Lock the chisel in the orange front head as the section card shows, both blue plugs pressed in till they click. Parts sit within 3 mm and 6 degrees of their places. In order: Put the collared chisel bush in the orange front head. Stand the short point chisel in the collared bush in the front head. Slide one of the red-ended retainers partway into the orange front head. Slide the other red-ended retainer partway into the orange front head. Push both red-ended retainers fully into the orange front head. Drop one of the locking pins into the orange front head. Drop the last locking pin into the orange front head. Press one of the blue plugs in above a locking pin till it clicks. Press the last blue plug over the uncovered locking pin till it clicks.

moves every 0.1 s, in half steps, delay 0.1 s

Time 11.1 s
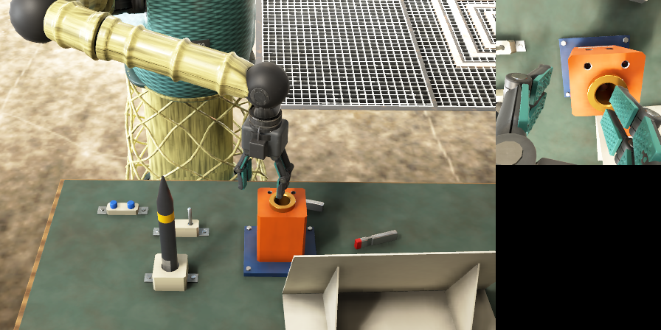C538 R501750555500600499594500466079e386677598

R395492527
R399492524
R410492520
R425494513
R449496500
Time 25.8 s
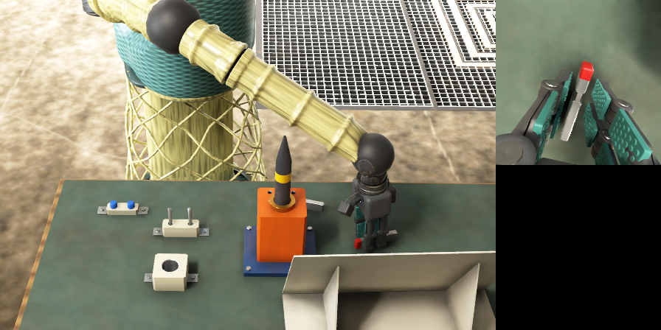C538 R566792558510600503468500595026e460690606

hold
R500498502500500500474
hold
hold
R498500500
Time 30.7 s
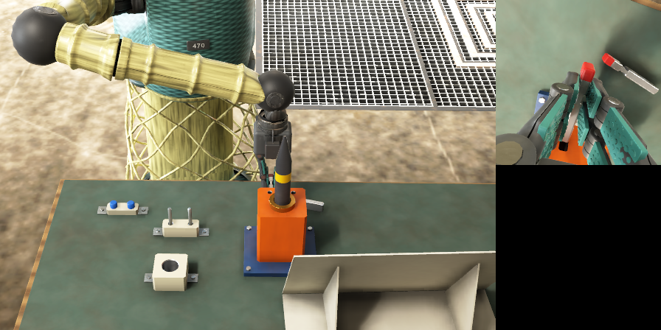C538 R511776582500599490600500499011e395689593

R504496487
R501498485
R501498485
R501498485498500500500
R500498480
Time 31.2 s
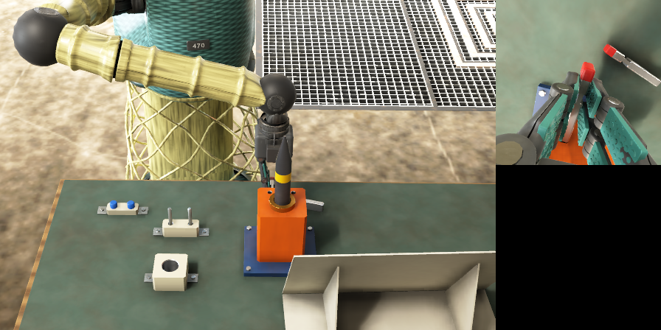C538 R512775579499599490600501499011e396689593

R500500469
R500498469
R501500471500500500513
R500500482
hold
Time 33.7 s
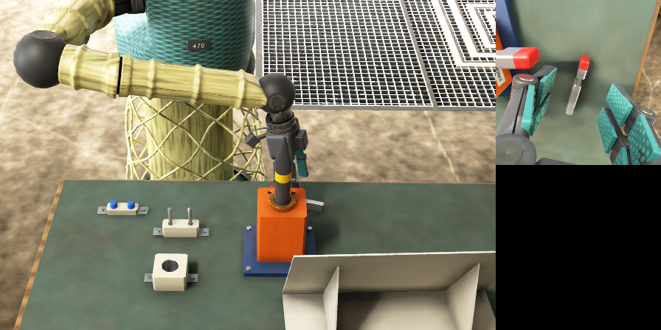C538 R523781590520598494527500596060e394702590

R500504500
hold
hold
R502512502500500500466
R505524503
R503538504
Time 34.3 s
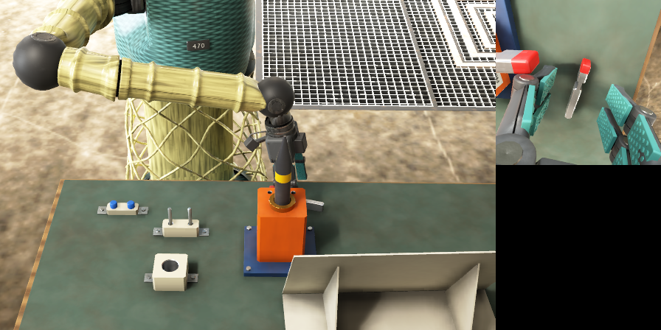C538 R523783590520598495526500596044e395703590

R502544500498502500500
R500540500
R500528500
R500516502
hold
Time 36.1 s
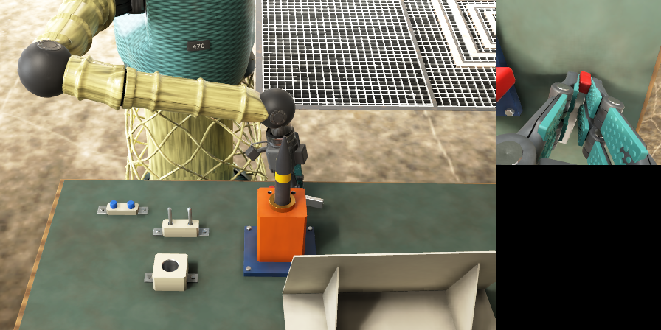C538 R524788591519598491540500592011e397703590

R496472499500572500500e511470504
R493474495500574500500
R491474494500574500500
R490474492500574500500
R490474492500572500500
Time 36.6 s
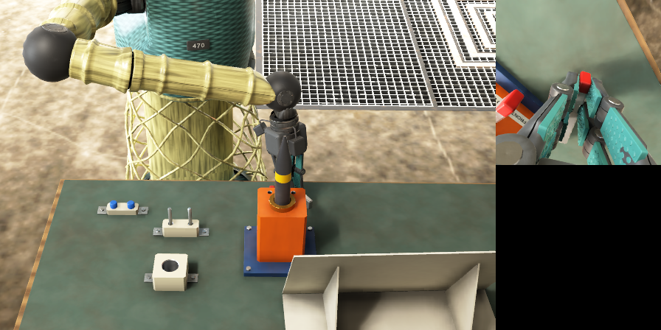C538 R522781590509598482588500547011e401694591

R492480489500564500500e519482504
R495484487500552500500e515490503
R497488484500534500500
R497492484500518500500
R498496490
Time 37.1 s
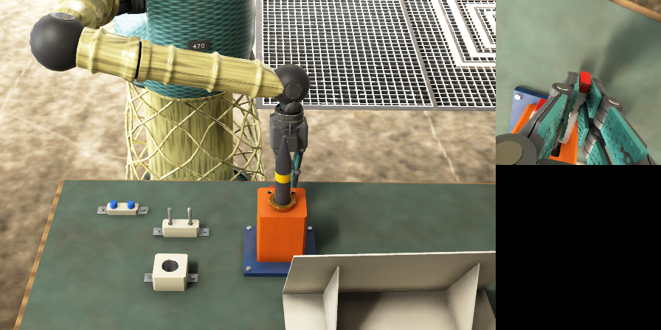C538 R520777586500598480600500501011e404691592

R499498496498502500500
hold
hold
R501494496
R502492491
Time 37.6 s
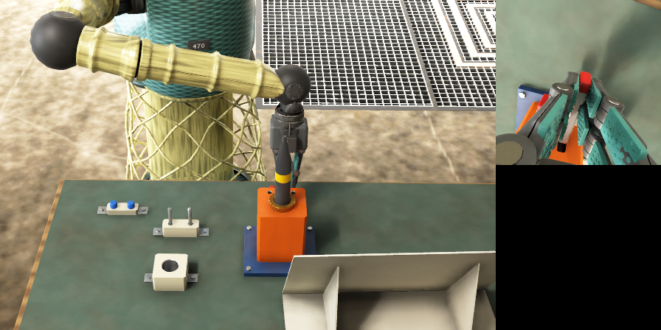C538 R520777585499598479600500499011e404691592

R502492487
R501496485
R501498485
R501500485
R501498484
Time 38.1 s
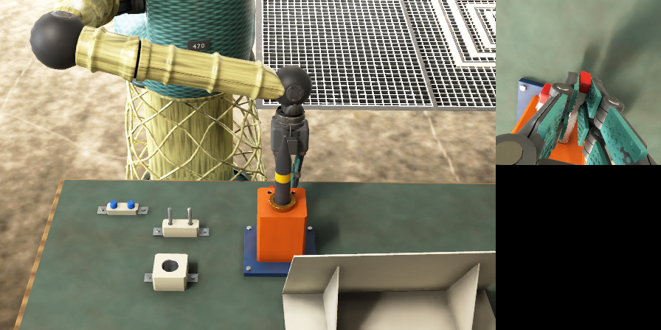C538 R520776582499598479600500499011e404691592

R500498480
R501498471
R499498465
R500498467
R499500476500500502513
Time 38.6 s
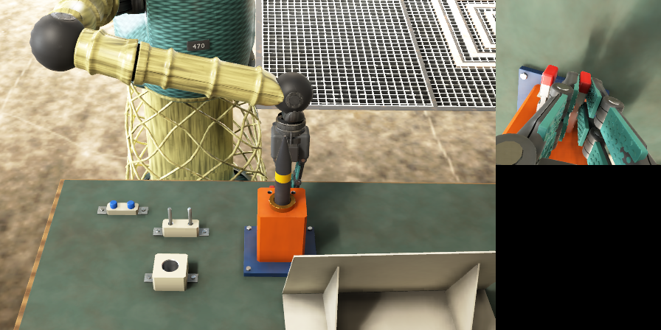C538 R520776574499598480600500499011e404692592

R500500488
hold
hold
hold
hold
R501500514
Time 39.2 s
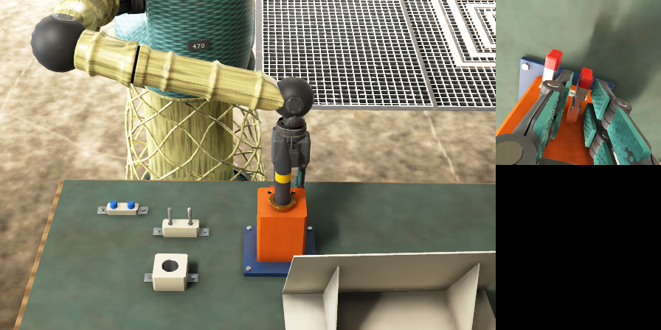C538 R520776571499598480600501499024e404692592

R502502530
R500502551500500498500
R501502567e498498500
R499502567
R497504558
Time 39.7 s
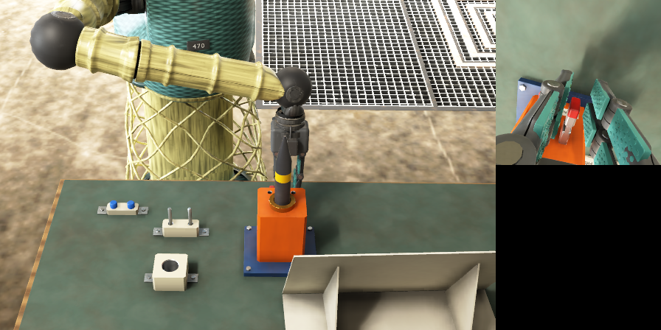C538 R520776585500598479600500499024e404691592

R489502539
R479500520
R479500496
R485500474
R495500462
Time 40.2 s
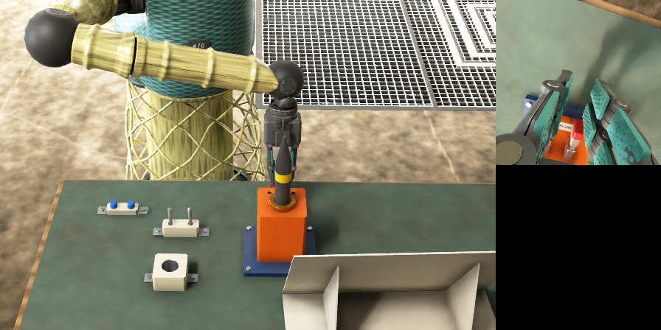C538 R516777589500598479600500499024e401690592

R499500455
R501500453
R499500453
R500500459
R500500467
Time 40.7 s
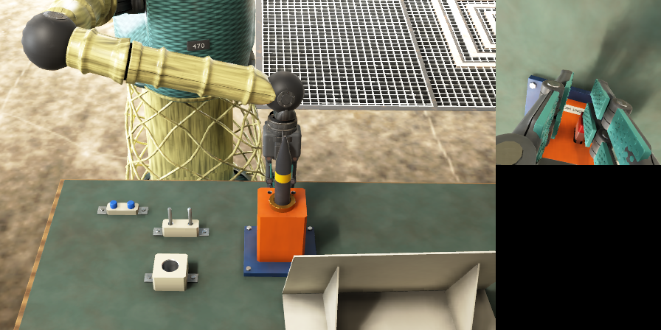C538 R516776577499598480600500499024e400691592

R500500482
hold
hold
R500496508e496504499
R496492521e494496501
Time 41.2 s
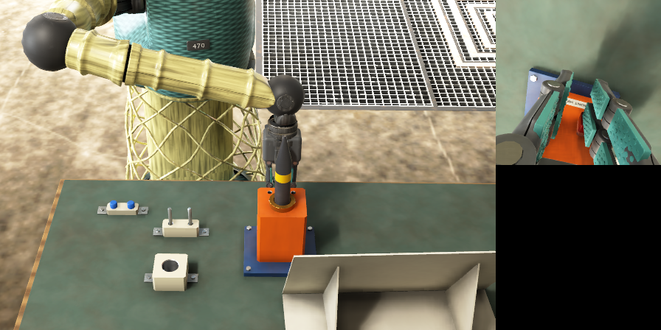C538 R516776575500598480600500499024e399692592

R481488528498502500500e482488503
R459482522498504500500
R431480509500508500500
R407480494500512500514
R397482481500516500500
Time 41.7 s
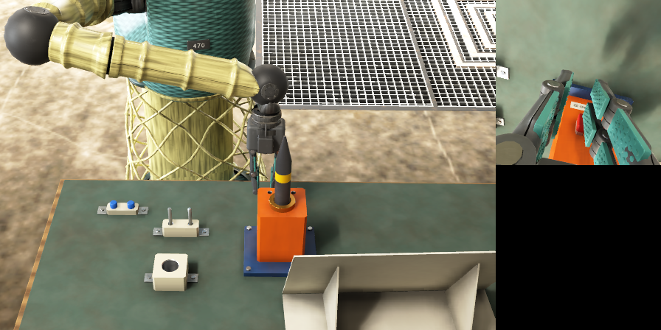C538 R502772579499598479600500493025e386688594

R396484477500516500500e402496521
R397486473500516500500e405502523
R399488471500514502500e411500525
R411492474500512502500e423500525
R429498479500512502500e437506520
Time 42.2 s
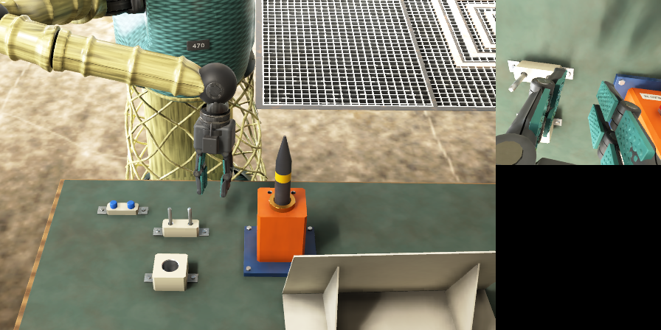C538 R475769572496598479598500480038e361688601

R452508485e460510512
R472514493500504500500e479508506
R489510498
hold
hold
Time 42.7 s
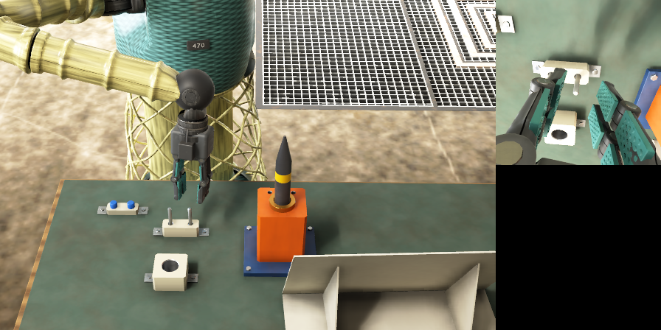C538 R467771570496598479597499476038e354690602

hold
R500516502502500502482
R501534504
R501542504
R500538502
R500522502
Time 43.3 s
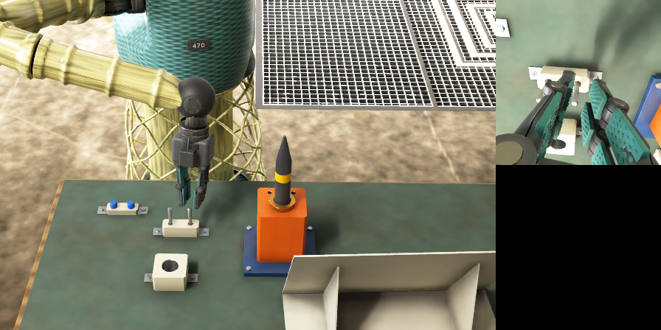C538 R467777570494598481597501476020e356693601

hold
hold
R500498500500500500480
hold
hold
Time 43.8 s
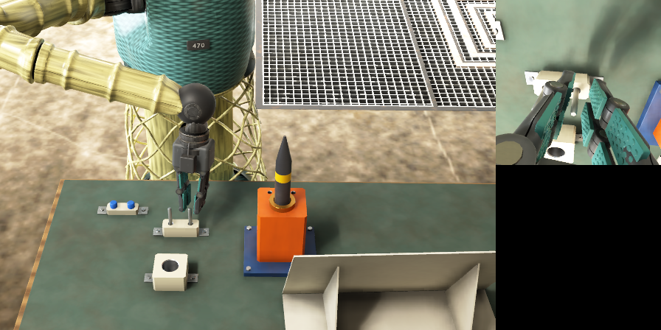C538 R467779571495598480597501476020e356693601

hold
hold
hold
R502484500
R502466500
R502446502
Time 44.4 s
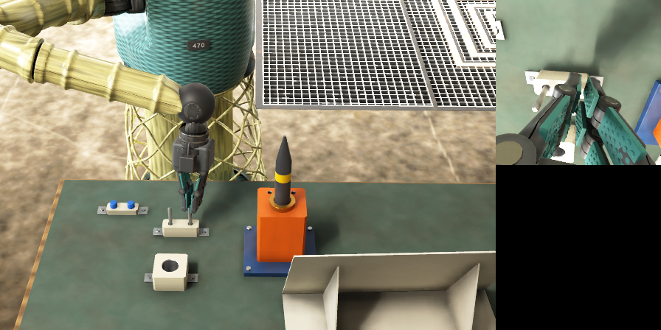C538 R468777570495598480597501476007e356691601

R507436503e500474508
R529428504e521470502
R554426506e546462495
R573428508500502502500e565460489
R581432509
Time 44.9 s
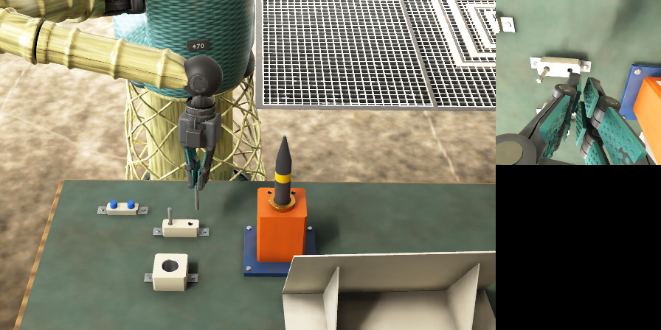C538 R475759571495598481597501476007e364682601

R585436508
R589440505
R592448500
R597456495
R599470485
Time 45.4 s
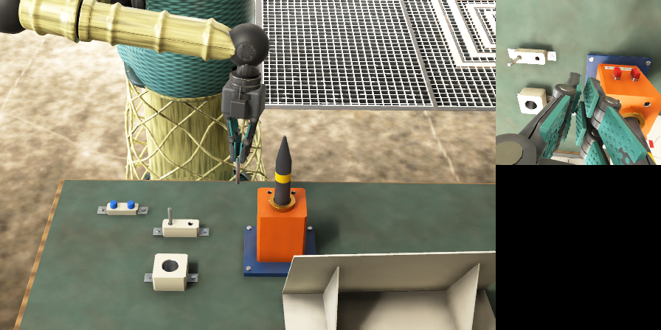C538 R497744572494598481597501475007e382675600

R597484475e594504490
R584498469
R566508471
R542512477498498498500
R524516487
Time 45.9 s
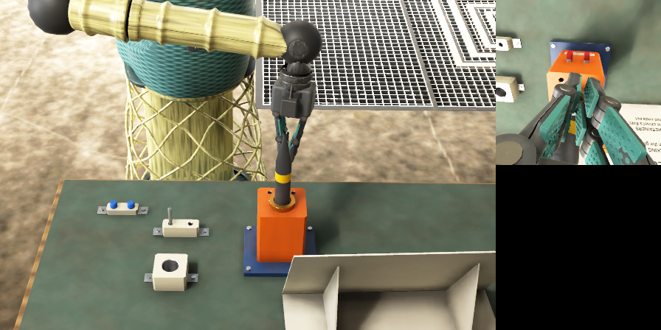C538 R521741565494598481597502475007e408675597

hold
R502504498
hold
hold
R498504502500500498500
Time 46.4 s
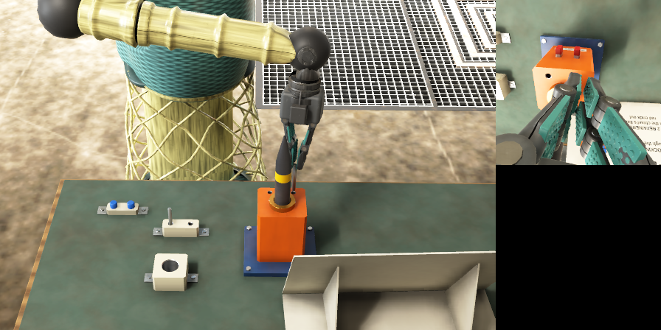C538 R523743564494598480597501476007e409676597

R499506504
R498508502
R500510500
R502512500
R500512500
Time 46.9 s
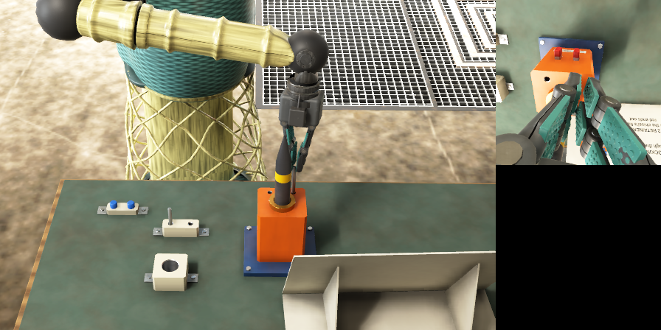C538 R523745564495598480597500476007e408677597

R500508500
hold
hold
hold
R500514502
R500528502
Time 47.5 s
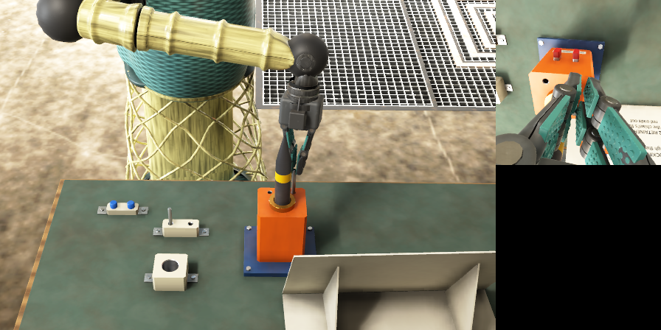C538 R523747565495598480597500476007e408678596

R500542500
R500548500
R500544500
R500532500500500500511
R500518500
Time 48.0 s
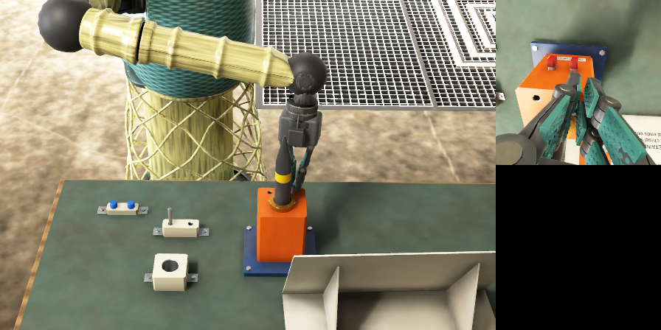C538 R523758564495598480597500476008e409683594

hold
hold
R502500502
hold
hold
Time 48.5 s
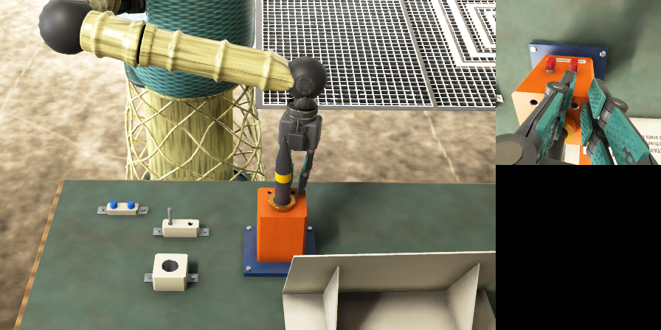C538 R523759565495598480597500476018e409683594

R500500500
hold
R500498502
R502486508
R500474512
R489472514500498500500
R472478514500494500500
R441488511500488500500
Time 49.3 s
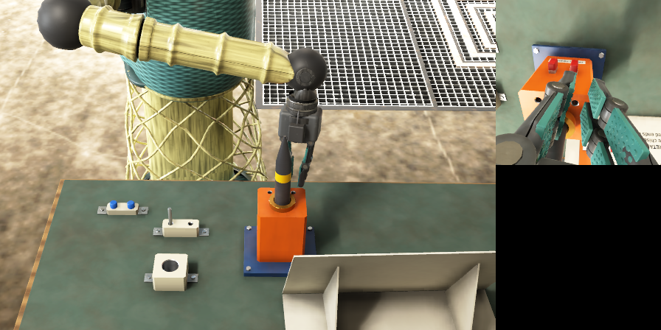C538 R523755567495598480597500477018e408681595

R414498509500482500520
R396506508500480500500e391510505
R391512507500478500500e383518508
R391518505500478502500
R391522505500478502500
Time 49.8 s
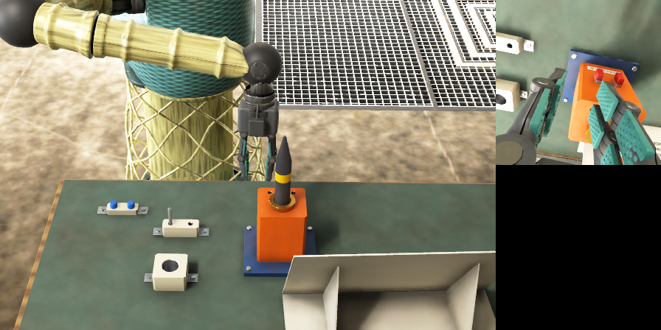C538 R497755569500598479600499495038e377682598

R393526505502480502500
R394530502502480500500
R396532502500478500500e392536531
R399534503500480502500
R413532503500482502500
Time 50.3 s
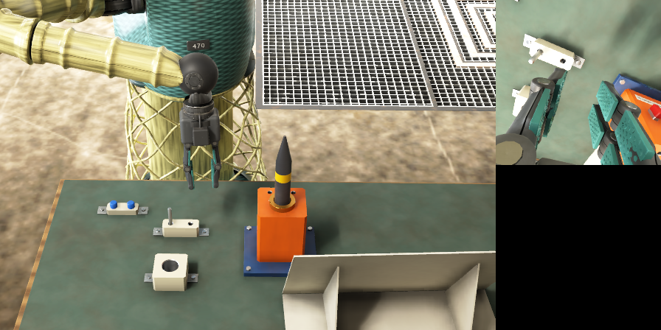C538 R471762570503598479599499513038e352688604

R431530501500486502500
R455526501500492502500
R476522501500496500500
R492514500500498500500
R498504500
